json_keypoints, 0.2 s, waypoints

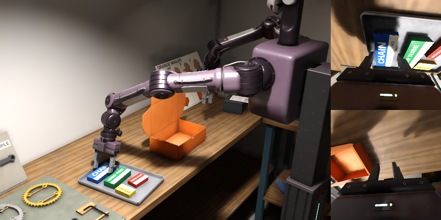R 536 -150 1005, -2 14 -99, -10 -99 -14, 35. L 552 511 888, -9 33 -94, -97 -26 1, 67. Base. Camera -602 1311 1770, 64 -65 -41, -71 -70 1
{"right": {"points": [538.2, -167.1, 1124.0, 538.6, -123.3, 1008.9, 532.9, -177.6, 1001.4]}, "left": {"points": [563.2, 472.2, 1000.5, 510.0, 500.2, 887.9, 594.5, 522.6, 887.4]}, "base": [0.0, 0.0, 0.000]}

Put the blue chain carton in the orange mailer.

{"right": {"points": [537.4, -167.5, 1123.5, 537.8, -123.7, 1008.5, 532.1, -178.0, 1001.0]}, "left": {"points": [563.2, 472.2, 984.5, 510.0, 499.9, 871.7, 594.4, 522.9, 871.5]}}
